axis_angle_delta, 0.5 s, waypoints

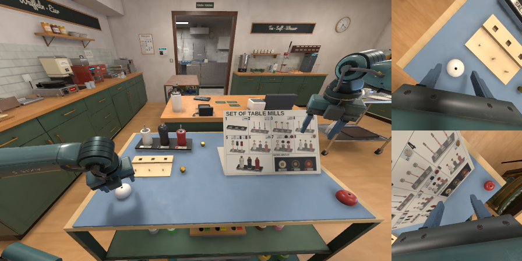R 578 -303 1079, 16 -6 -98, -37 -93 0, 62. L 352 343 919, 27 26 -93, 70 -72 0, 69. Base. Camera 117 19 1311, 84 18 -51, 21 -98 0

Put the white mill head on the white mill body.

right position: 0.0 0.0 0.0
left position: 0.5 0.5 -4.4
